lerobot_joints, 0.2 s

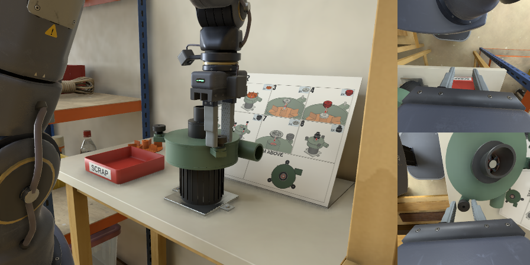R joints -18 18 -10 102 -19 65 103, 429 -197 163, 0 0 -100, 100 9 0, 37. L joints -19 -8 9 129 -18 70 35, 255 162 180, 0 0 -100, 0 100 0, 42. Torso joints 452. Base. Camera -8 -564 304, 70 68 -23, 69 -72 0
{"right_j1.pos": -18.3, "right_j2.pos": 17.6, "right_j3.pos": -9.6, "right_j4.pos": 101.6, "right_j5.pos": -18.8, "right_j6.pos": 65.5, "right_j7.pos": 102.5, "right_grip.pos": 33, "left_j1.pos": -18.5, "left_j2.pos": -8.4, "left_j3.pos": 9.3, "left_j4.pos": 128.9, "left_j5.pos": -17.7, "left_j6.pos": 69.7, "left_j7.pos": 35.3, "left_grip.pos": 38, "t1.pos": 451.6, "forward.pos": 0.0, "left.pos": 0.0, "turn_left.pos": 0.0}

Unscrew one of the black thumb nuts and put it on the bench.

{"right_j1.pos": -19.1, "right_j2.pos": 17.6, "right_j3.pos": -10.5, "right_j4.pos": 101.6, "right_j5.pos": -18.4, "right_j6.pos": 65.5, "right_j7.pos": 108.3, "right_grip.pos": 0, "left_j1.pos": -18.5, "left_j2.pos": -8.4, "left_j3.pos": 9.3, "left_j4.pos": 128.9, "left_j5.pos": -17.7, "left_j6.pos": 69.6, "left_j7.pos": 35.3, "left_grip.pos": 38, "t1.pos": 451.6, "forward.pos": 0.0, "left.pos": 0.0, "turn_left.pos": 0.0}
